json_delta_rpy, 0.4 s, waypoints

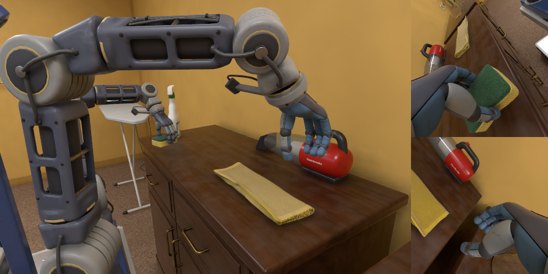R 588 -316 192, 0 0 -100, 100 0 0, 40, tips 13 13 105, 18 66 106, 3 66 105, -10 66 102. L 531 339 66, 0 0 -100, -31 95 0, 51, tips 13 -9 105, 17 -72 105, 3 -73 105, -11 -70 103. Camera 253 -606 348, 43 86 -28, 89 -46 -5

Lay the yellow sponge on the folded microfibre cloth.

{"right": {"grip": 0.50, "thumb": {"thumb_x": -0.1, "thumb_y": 0.1, "thumb_z": 0.0}, "index": {"index_x": -0.3, "index_y": 0.9, "index_z": -0.1}, "middle": {"middle_x": 0.4, "middle_y": 0.8, "middle_z": 0.1}, "ring": {"ring_x": 0.0, "ring_y": 0.1, "ring_z": 0.0}}, "left": {"position": {"x": 14.9, "y": -53.3, "z": 18.3}, "rotation": {"roll": 0.0, "pitch": 0.1, "yaw": 8.4}, "grip": 0.45, "thumb": {"thumb_x": -0.1, "thumb_y": -7.0, "thumb_z": -1.0}, "index": {"index_x": 0.0, "index_y": 3.7, "index_z": 0.0}, "middle": {"middle_x": 0.0, "middle_y": 2.0, "middle_z": -1.0}, "ring": {"ring_x": 0.1, "ring_y": 2.5, "ring_z": -0.1}}}
